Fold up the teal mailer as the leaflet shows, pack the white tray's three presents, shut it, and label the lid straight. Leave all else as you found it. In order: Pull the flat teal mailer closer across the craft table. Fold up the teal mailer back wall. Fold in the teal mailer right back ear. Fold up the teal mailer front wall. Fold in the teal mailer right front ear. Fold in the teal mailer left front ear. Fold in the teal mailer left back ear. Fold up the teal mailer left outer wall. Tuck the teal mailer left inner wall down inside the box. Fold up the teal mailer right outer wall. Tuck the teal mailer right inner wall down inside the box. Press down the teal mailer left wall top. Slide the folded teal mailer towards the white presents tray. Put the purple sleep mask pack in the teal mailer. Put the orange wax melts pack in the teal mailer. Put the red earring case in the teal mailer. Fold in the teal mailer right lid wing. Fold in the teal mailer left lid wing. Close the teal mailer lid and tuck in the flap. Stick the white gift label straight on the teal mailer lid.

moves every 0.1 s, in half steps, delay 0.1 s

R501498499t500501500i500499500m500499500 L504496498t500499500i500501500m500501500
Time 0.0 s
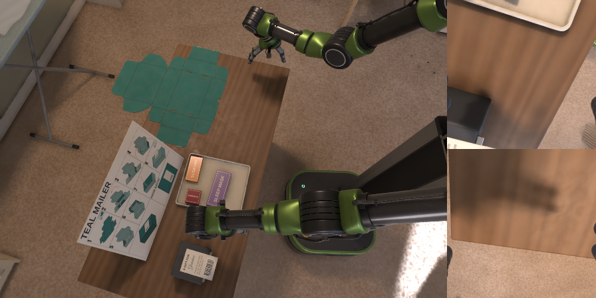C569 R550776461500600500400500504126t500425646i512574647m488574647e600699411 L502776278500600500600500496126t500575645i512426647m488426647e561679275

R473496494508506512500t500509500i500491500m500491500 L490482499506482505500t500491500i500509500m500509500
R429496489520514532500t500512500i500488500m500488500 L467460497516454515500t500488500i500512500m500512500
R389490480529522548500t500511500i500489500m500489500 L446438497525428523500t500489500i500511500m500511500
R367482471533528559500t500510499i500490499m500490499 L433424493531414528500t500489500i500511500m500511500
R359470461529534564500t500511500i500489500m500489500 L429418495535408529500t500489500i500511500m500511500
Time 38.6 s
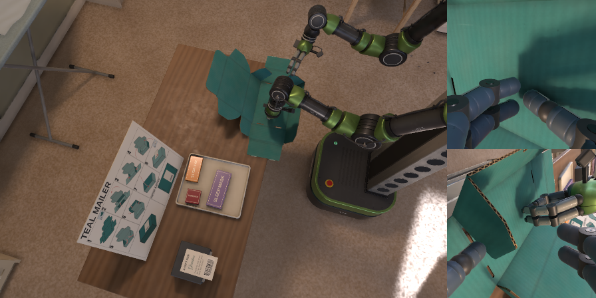C569 R576778445457550425475413457066t500458645i512541647m488542646e676754453 L554795412507586551473551418002t500510646i512490647m488491647e631747359

R487474532480526498500t500496500i500505500m500504500
R472450566460550496500t500487500i500513500m500512500 L507518493
R451444601441570490500t500480500i500521500m500520500 Lt500524505
R433456615431572481500t500478500i500522499m500521500
R418476620423570468500i500515499m500515500
R409490609416564459500
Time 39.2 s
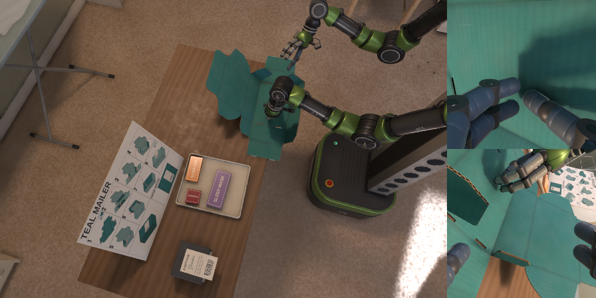C569 R568770459434532432461408495109t500436646i512563647m488563647e673752459 L554795412507586551473551418003t500510646i512490647m488491647e631747359

R411502554410554448500
R417510484406540439500
R434514418405528432500
R449516375404518427500
R463520356404510418500
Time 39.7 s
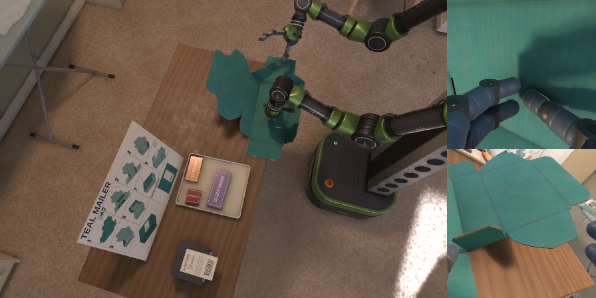C569 R552771463423519440441445559118t500432646i512567646m488567647e660746466 L554795412507586551473550418002t500510646i512490647m488491647e631747358

R473522357408504414500
R484516393433500434500
R491510435461500459500
hold
R501500490494500495500
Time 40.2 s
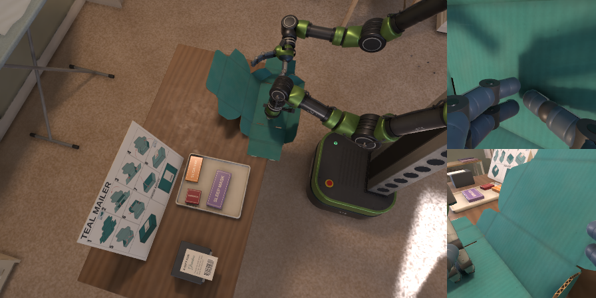C569 R547774442429521432432507573118t500432646i512567646m488567647e653744463 L554795412507586551473551418002t500510645i512490647m488491647e631747359

hold
hold
R495516490
R494530483
R505528480500498503500
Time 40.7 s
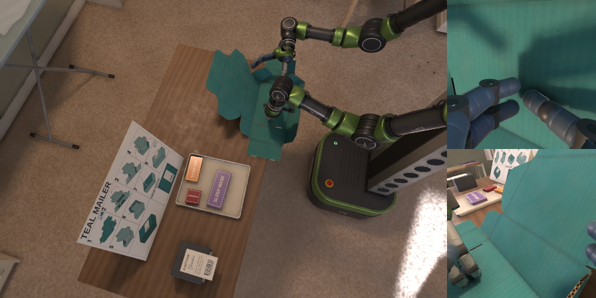C569 R547775441430521432432509573118t500432646i512567646m488567647e652743463 L554795412507586551473551418002t500510645i512490647m488491647e631747358

R519514485497496506500
R533498490496494510500
R541492494494492513500
R545492492492492515500
R545494492489492515500
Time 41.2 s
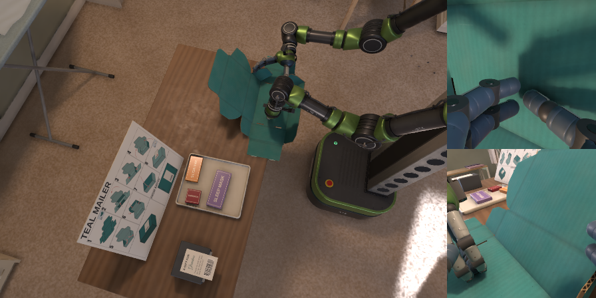C569 R551777439431516429429507570118t500432646i512567646m488568647e656745462 L554795412507586551473551418002t500510645i512490647m488491647e631747358

R546498494489492515500 Lt500525505
R546500494489492512500
R546504494490494508500
R545506492493494505500
R543510491494496500500
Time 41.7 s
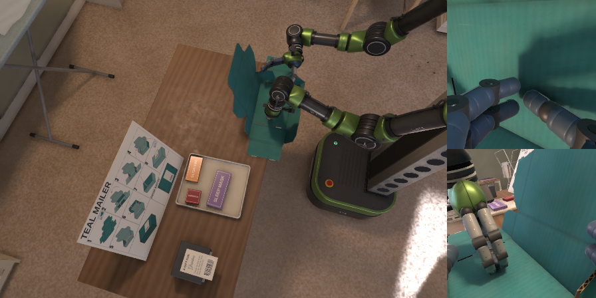C569 R560776438434505425426505567119t500432646i512567646m488568647e661748461 L554795412507586551473551418003t500510645i512490647m488491647e631747358

R542514489
R529518492m500499500
R520522493
hold
R503512497
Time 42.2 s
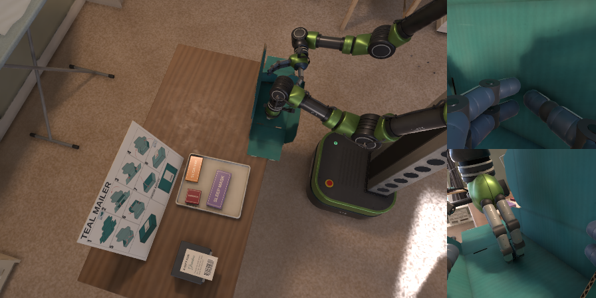C569 R566779437435503424425506565118t500432646i512567646m488566647e665750459 L554795412507586551473551418003t500511645i512490647m488491647e631747359

hold
Rm500502499
Lt500524505
Rm500503499
L505514491499498499500t500528505i500496500m500495500
Rm500504499 L507488490504490498500t500539502i500488500m500487500
L508460488511482497500t500549499i500480500m500479500
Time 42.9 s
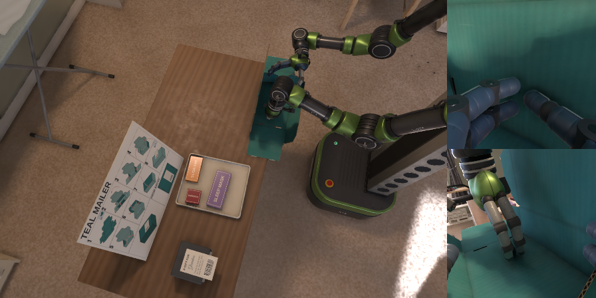C569 R566779437435503424425504566117t500432646i512567646m488566647e665750459 L554795412507586551473551418006t500512646i512488647m488489647e631748358

Rm500504499 L506434487518474498500t500552496i500475500m500474500
Rm500504499 L505420488521470498500t500542494i500479500m500479500
Rm500504499 L505408491523470499500t500524495
L511402494524470500500t500491501m500494500
Rm500505499 L527406494524470500500t500478503
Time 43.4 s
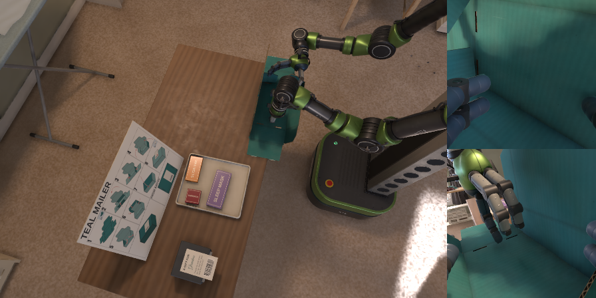C569 R566779436434504425425504566118t500432646i512567646m488566647e666750459 L555781410498579561488560421089t500567642i512461647m488461647e634749355

L544418494524470500500t500478503
L565440494525470499500t500487501m500499500
L582462496525470499500
L595482497524470497500
L600494497524472497500
